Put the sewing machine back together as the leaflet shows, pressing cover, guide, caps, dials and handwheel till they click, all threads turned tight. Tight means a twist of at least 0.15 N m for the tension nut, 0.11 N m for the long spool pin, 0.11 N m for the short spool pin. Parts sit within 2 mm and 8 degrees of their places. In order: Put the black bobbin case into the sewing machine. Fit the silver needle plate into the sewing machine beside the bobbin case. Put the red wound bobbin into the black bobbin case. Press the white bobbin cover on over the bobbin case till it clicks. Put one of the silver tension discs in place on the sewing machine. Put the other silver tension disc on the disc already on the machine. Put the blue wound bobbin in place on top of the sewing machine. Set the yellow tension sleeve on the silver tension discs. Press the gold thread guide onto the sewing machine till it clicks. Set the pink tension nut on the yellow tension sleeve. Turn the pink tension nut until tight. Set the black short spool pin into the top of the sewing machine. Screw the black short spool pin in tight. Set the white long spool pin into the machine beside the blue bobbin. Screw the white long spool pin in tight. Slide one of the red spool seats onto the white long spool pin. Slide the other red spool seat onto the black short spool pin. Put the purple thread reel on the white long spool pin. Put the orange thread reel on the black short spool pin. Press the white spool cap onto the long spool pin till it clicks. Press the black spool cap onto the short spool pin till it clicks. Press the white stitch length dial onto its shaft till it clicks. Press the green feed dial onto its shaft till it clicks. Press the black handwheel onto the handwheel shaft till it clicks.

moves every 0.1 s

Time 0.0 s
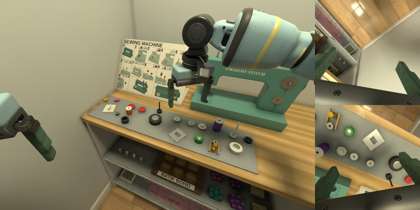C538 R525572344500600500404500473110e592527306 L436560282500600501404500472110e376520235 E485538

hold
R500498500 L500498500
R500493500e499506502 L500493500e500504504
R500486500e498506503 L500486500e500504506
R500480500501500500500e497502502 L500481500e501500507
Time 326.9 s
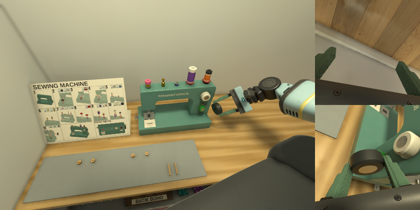C543 R574618370423563512461440570056e630565290 L423759188489599498539503408110e442629178 E478543

R529488535488510510500
R519489537490509508500
R510493535491508506500
R505494531493507505500
R500495526494505504500
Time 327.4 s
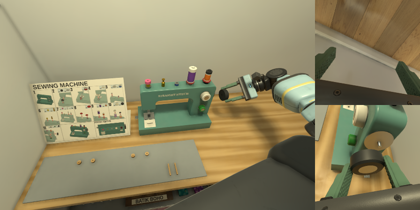C543 R584612388416553514482449584056e615572305 L423759188489599498539503408110e442629178 E478543

R495496519495504503500
R491497512497502502500
R492499505
R493500501
R496500499500501500500
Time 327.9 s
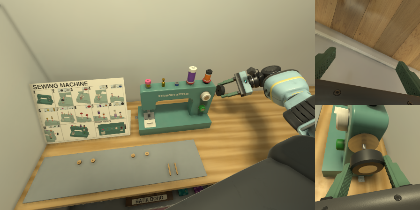C543 R581611393415551514487453587056e606571312 L423759188489599498539503408110e442629178 E478543

hold
hold
hold
R499501500
hold
R496502499
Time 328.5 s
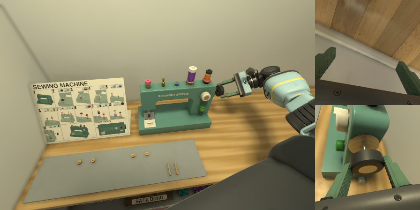C543 R580612393415550515488453587056e607572311 L423759188489599498539503408110e442629178 E478543

R494501499
R492501498
R491500499
R491500498
R491499499
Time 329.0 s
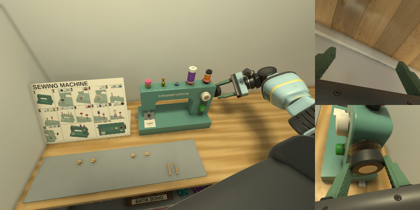C543 R576612392415551515488453587056e610574309 L423759188489599498539503408110e442629178 E478543

R492500499
R492500499
R490500498
R488500498
R485500498
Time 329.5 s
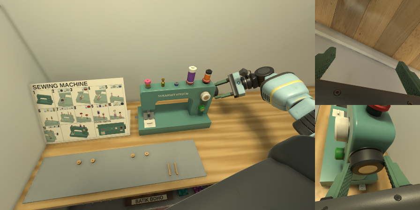C543 R572612392416551516488453587056e611574306 L422759188489599498539503408110e441629178 E478543

R483500497
R483500497
hold
hold
R488500498
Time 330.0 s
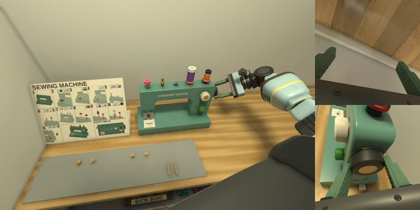C543 R571612392416552517489453587056e612574306 L422759188489599498539503408110e441629178 E478543

R493500498
R497500499
R501500500
hold
hold
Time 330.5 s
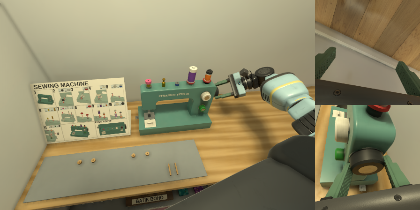C543 R573612392415551516488453587056e611575307 L423759188489599498539503408110e442629178 E478543

hold
hold
hold
R500500500
R500500500500499500511
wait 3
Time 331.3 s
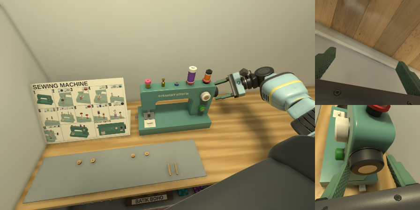C543 R572612392415550515488453587067e611575307 L423759188489599498539503408110e442629178 E478543

R501500500
R505500501
R511500501
R519500501
R524500499
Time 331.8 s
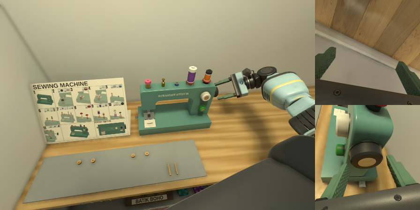C543 R577612392415550515488453587067e609573309 L423759188489599498539503408110e442629178 E478543

R524501490
R522501479
R520500467e542495464
R518500460
R516500456
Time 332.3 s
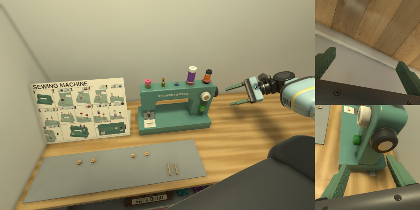C543 R589612380415551515488453587067e624571296 L423759188489599498539503408110e442629178 E478543

R514500458
R511499467
R507500477
R503500488
hold
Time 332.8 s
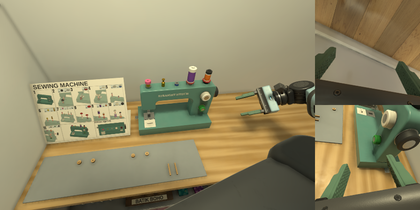C543 R594612365415551516488453587067e635557284 L423759188489599498539503408110e442629178 E478543

hold
hold
R501500500
hold
hold
hold
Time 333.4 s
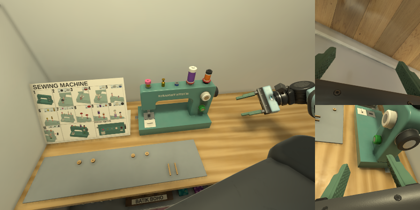C543 R594612364415551515488453587067e635557284 L423759188489599498539503408110e442629178 E478543

hold
hold
hold
hold
hold
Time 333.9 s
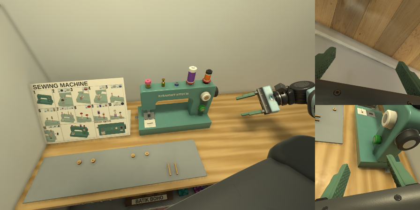C543 R594612364415551515487453587067e635557284 L423759188489599498539503408110e442629178 E478543

done
